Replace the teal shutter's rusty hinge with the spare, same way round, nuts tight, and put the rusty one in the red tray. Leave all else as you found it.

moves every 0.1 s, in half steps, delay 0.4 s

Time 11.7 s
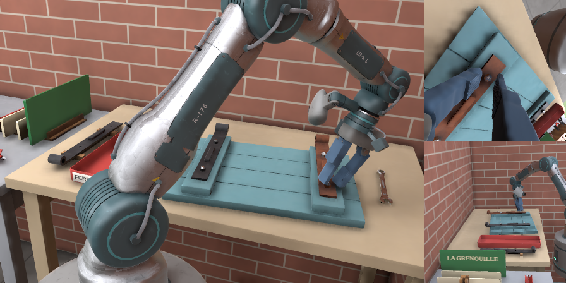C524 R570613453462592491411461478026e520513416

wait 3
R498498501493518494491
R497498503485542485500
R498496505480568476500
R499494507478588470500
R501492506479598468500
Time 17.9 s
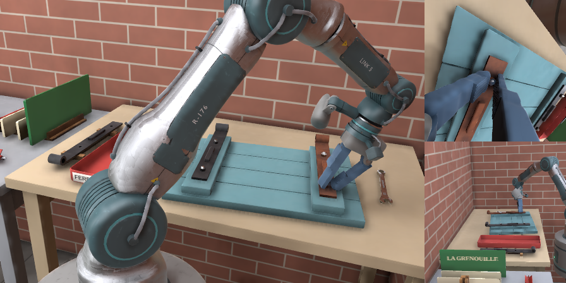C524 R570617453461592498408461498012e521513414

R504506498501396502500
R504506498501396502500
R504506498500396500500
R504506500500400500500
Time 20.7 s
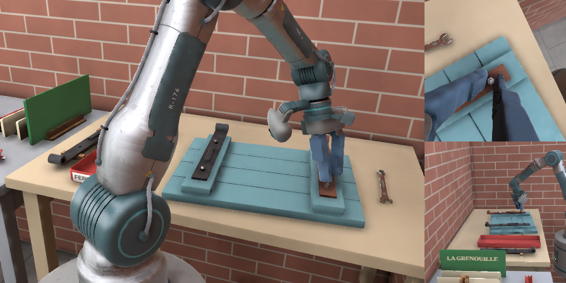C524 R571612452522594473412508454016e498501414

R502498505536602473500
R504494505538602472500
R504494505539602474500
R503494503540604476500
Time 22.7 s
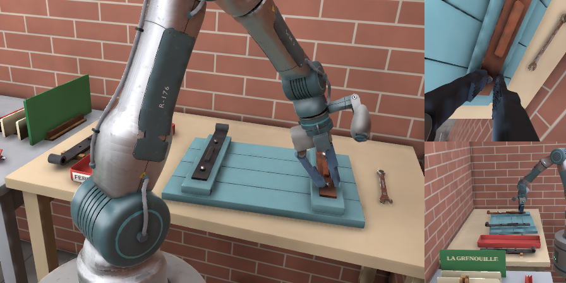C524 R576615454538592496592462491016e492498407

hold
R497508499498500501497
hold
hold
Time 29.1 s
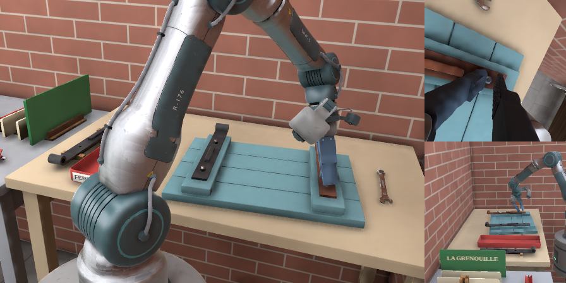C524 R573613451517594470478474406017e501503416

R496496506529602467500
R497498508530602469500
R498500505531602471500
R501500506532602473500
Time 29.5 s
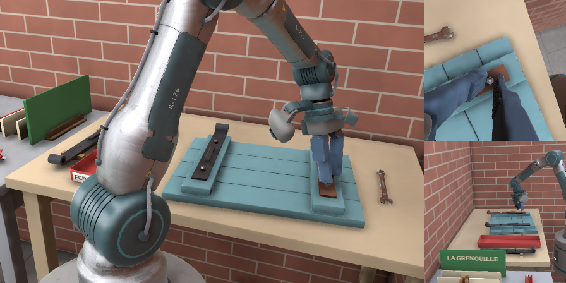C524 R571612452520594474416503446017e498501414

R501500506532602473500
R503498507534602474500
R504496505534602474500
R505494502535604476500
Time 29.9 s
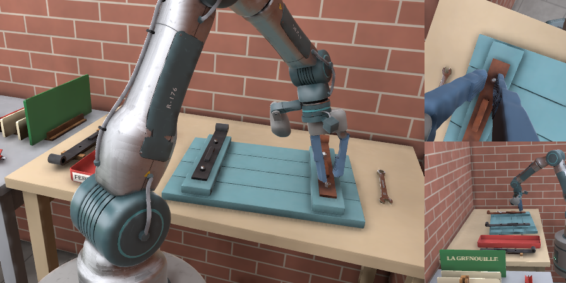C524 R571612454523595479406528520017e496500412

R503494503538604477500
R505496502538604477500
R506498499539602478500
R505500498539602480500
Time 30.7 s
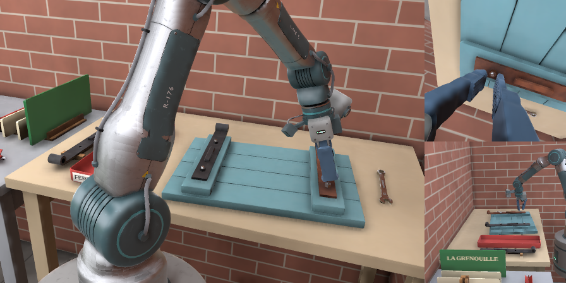C524 R574612456530595488528503596017e495499410

R500506491540596487500
R499506492533580492500
R498504495526558495500
R497506499514532496500
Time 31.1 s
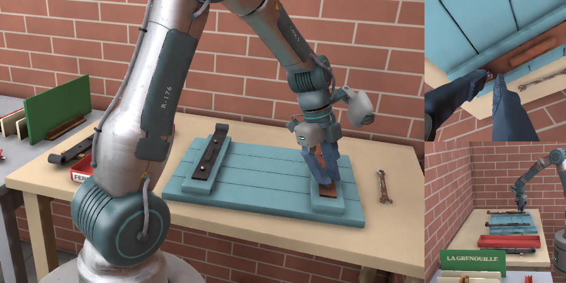C524 R575613455533594493584474547017e494498408

R497508499
R496508500
R495506498500498500494
R495508498
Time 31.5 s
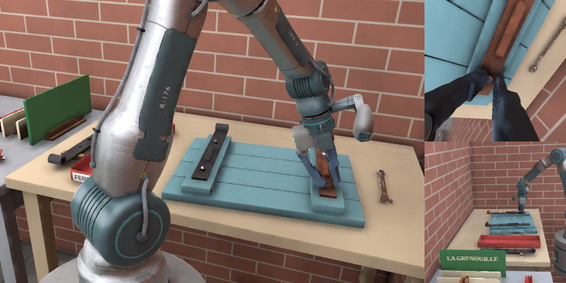C524 R576615454536593497593464492017e493498407

R495510498
hold
R497508499
hold
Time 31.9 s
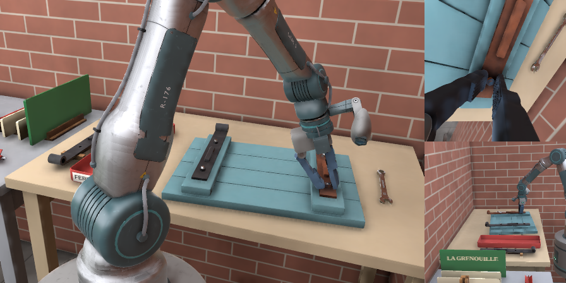C524 R575616454536593496593464490013e493498407

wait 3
R498508501499486503500
R499508503499470503500
R497508503501454502500
R497508503500444500500
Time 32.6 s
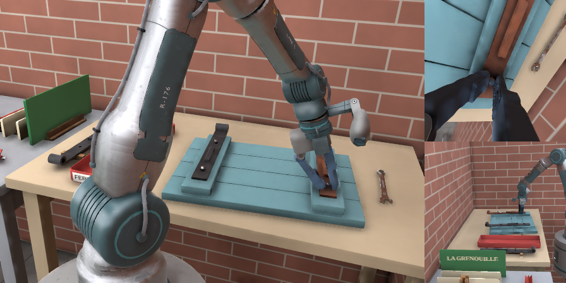C524 R575616454537593496592463490012e493498407

R499508503498442501500
R497508503499446503500
R496508502501448502500
R496508502500450500500
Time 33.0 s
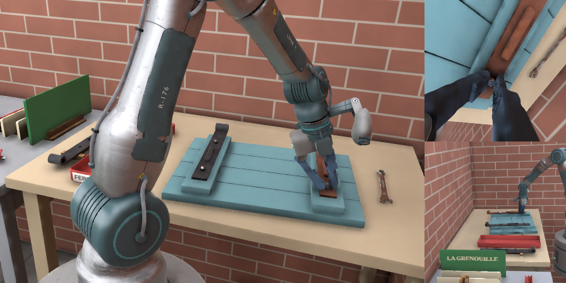C524 R575616454536593503593464508012e493497406

R496508502500452500500
R497508503500452500500
R497508503500448500500
R495508504500444500500
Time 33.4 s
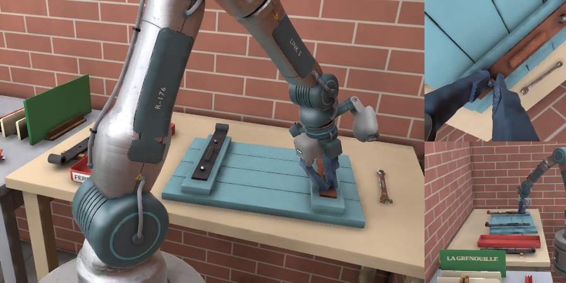C524 R575616455532593516583464543012e492497402

R495508502500438500500
R495508502500432500500
R495508502500424500500
R493508503498414501500
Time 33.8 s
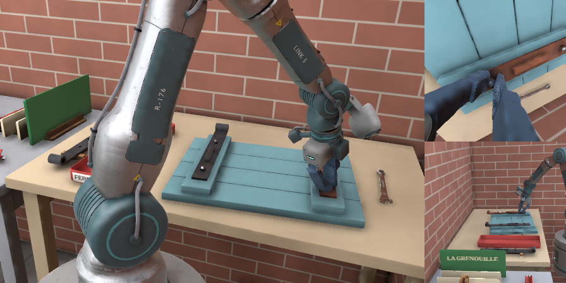C524 R574616456525593526563464569012e494497401

R492508501498406501500
R489508500500400500500
R488508499500396500500
R490506498500394500500
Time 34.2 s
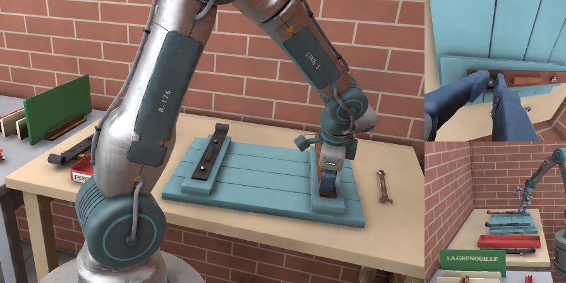C524 R573617456510593535524464590012e499498401

R489506496500394500500
R490506493500394500500
R491506491500396500500
R493506490500396500500
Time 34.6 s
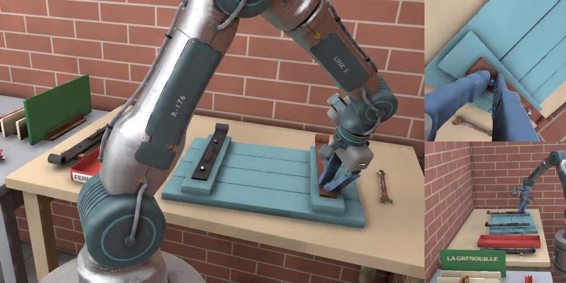C524 R572617456485594532460465585012e509503403

R495506489500394500500
R497506488499394498500
R500508489502396499500
R502508490502396499500
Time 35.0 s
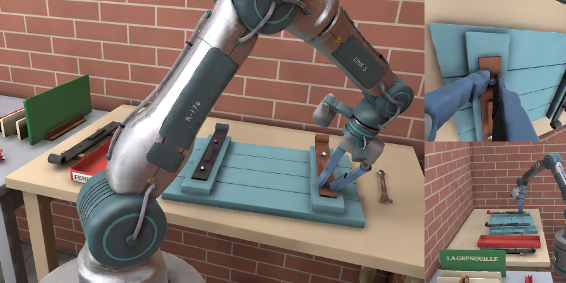C524 R571617455467594513413465534012e517509410

R504508489500396500500
R507508490502394499500
R508508494502394499500
R509508496502396499500
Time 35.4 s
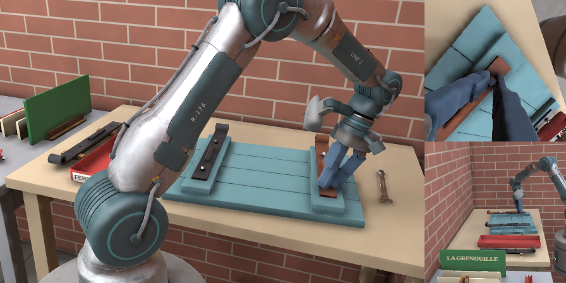C524 R570617453468594487413465465012e519512417

R510508498500396500500
R508508499500398500500
R506508499501414502500
R504508500501438502504
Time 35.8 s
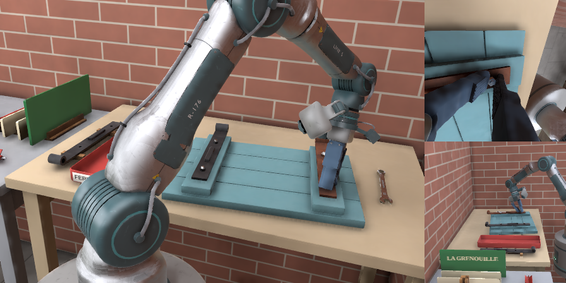C524 R571617452486594469461466415012e514511421

R502502499500466500500
R501498497
R498490496
R498484496
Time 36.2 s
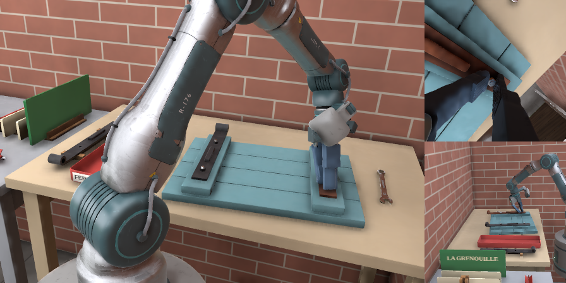C524 R573617451509594467525466409012e506506419

hold
R497492497
hold
hold
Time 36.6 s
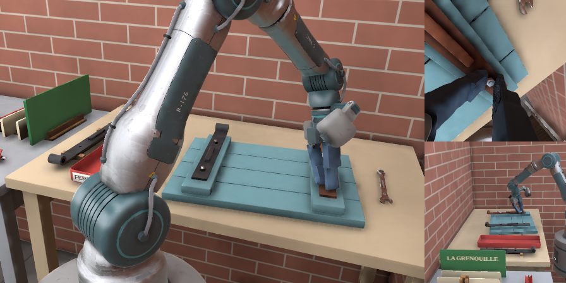C524 R574616451514594469538466414016e504505418

R497496499506520493500
R495494498511544484500
R492490497515572474500
R491488500518592468500
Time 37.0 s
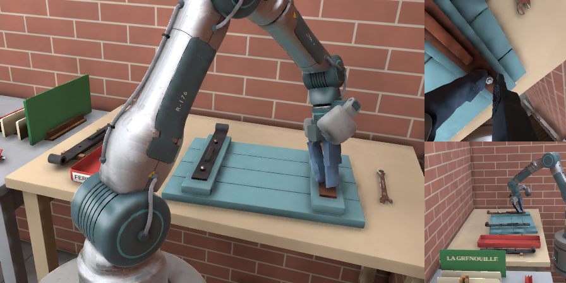C524 R574615451514594469538466414016e503504417

R492488501521602464500
R492490501524602465500
R490492502525602467500
R493494503526602469500
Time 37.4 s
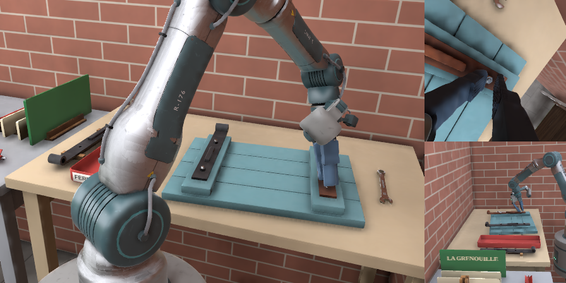C524 R573613451515594471498471404016e502503416

R494496507526602469500
R496498506526602471500
R496498506529602472500
R498498505529602472500
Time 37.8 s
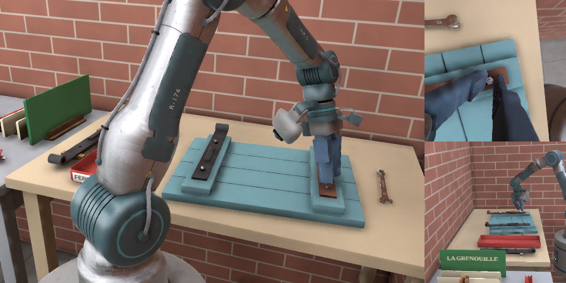C524 R572612452518595475428496431016e499501413

R499500507530604474500
R501500508531604475500
R503498507532604475500
R504494505533604476500
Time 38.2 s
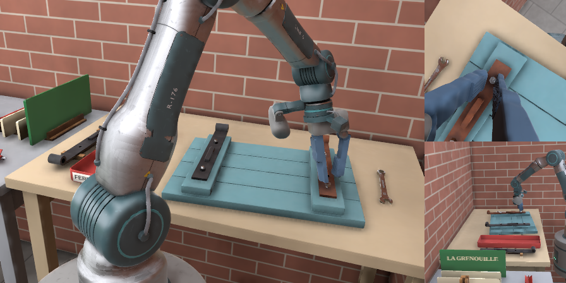C524 R571612453522595479402522500016e497500412

R503494503534604478500
R505496502534604478500
R505498502534604478500
R506498499535604480500
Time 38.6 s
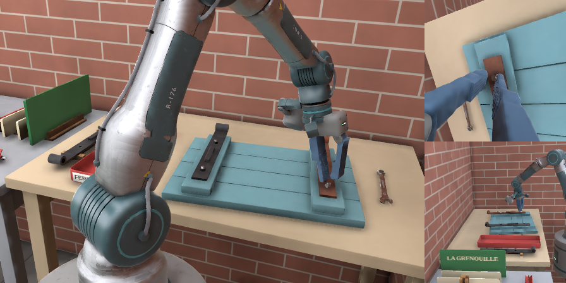C524 R572612455524596483436529572016e496500412

R505498498536604482500
R505498496538604483500
R505500496539604485500
R504502494539604485500
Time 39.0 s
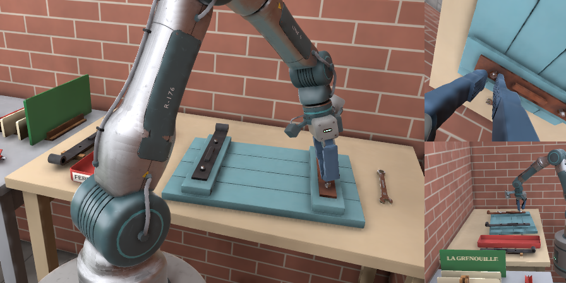C524 R574612456528595488509510599016e495499410

R503506492538602487500
R500508491539598489500
R499506494533580492500
R498504495524558494500
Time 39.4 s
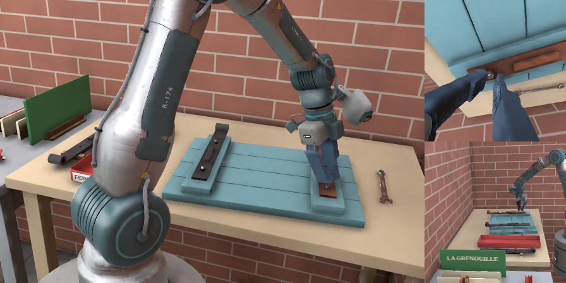C524 R575612455530595493575481564016e494499408

R497506497512532497500
R497508499
R497508499
R495508498500500500494
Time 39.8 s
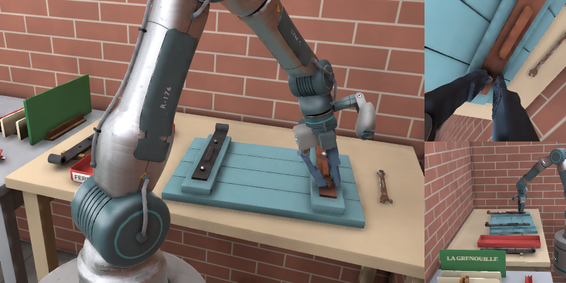C524 R576614454533594497594467500016e494498407

R495508498
R495510498
hold
hold
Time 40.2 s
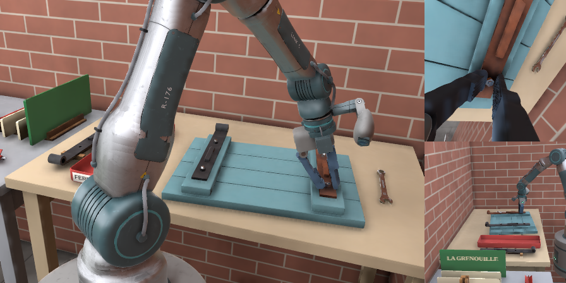C524 R576616454534594497594466490016e494498407

hold
hold
R497508499498484501500
R498508501499468503500
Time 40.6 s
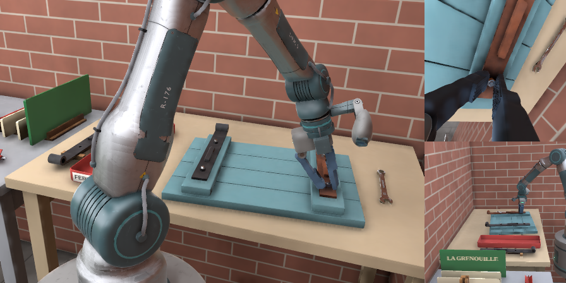C524 R575616454534594497593466490013e494498408

R498508501501454502500
R499510503501446502500
R499510503498442501500
R497510503498444501500
R497510503500448500500
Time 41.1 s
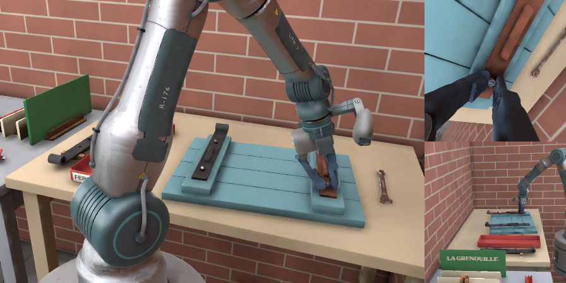C524 R575616454534594501594466503012e494498407

R497510503501450502500
R497508503499448503500
R497508503500446500500
R495508504500446500500
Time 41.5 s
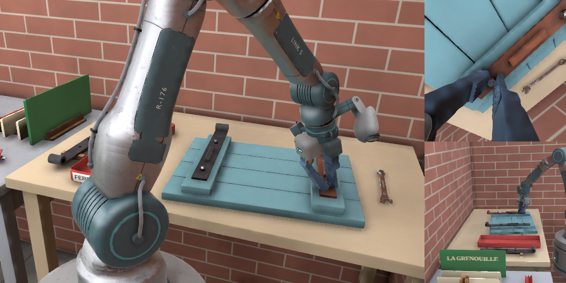C524 R575616455531594514585466540012e493497403

R495508504500444500500
R495508502500436500500
R495508502500430500500
R493508503498424501500
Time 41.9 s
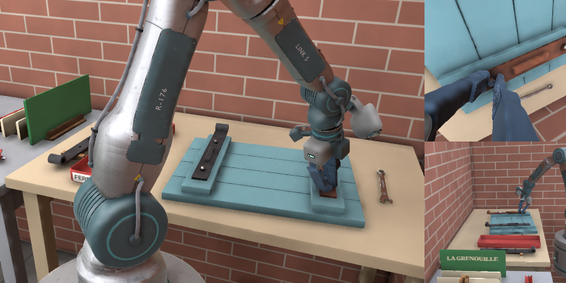C524 R574616456524594524565466568012e494497402

R493508503498416501500
R490508502500406500500
R489508500500400500500
R488508499500398500500
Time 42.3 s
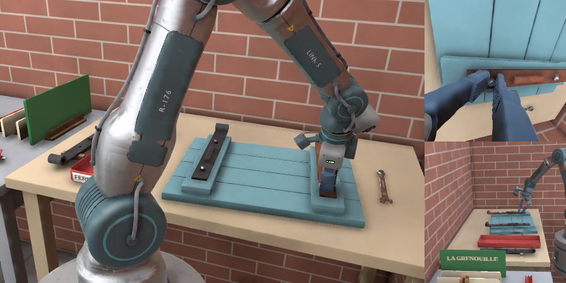C524 R573616456510594532528466590012e498498401

R489508496500396500500
R489508494500396500500
R490508493500396500500
R491506491500396500500
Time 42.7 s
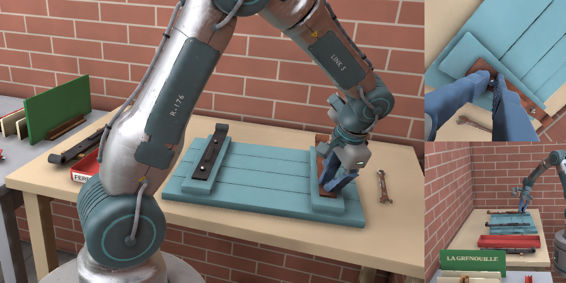C524 R572617456488594530465467588012e506502403

R493506490500396500500
R495506489499396498500
R498506490502396499500
R500506489502396499500
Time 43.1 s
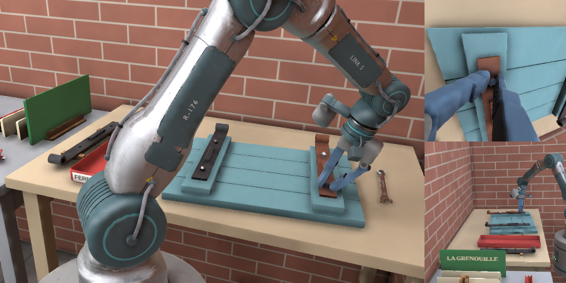C524 R571617455470594514415467541012e515507408

R502506490500396500500
R505506491500396500500
R506506493500396500500
R507506492502396499500
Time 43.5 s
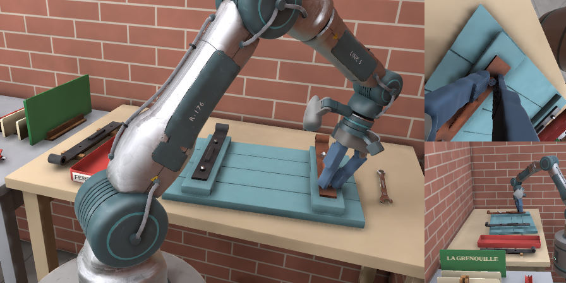C524 R570617453469595491410467472012e518511415

R508506494502396499500
R507508497502396499500
R508508499500400500500
R506508499501418502500
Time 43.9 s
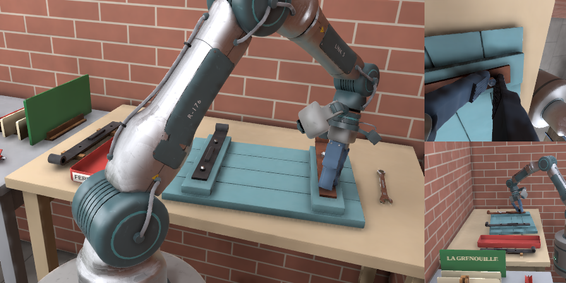C524 R571617452484595472453468418012e515511420

R504506500500438500504
R502502499500466500500
R501496497
R500488496
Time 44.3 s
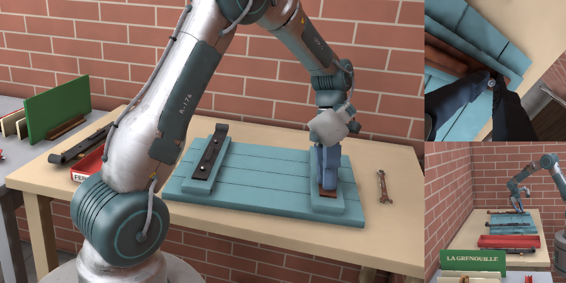C524 R573617451507595469519468407012e507507419

R499484494500498500500
R498486496
R497492497
R497496499
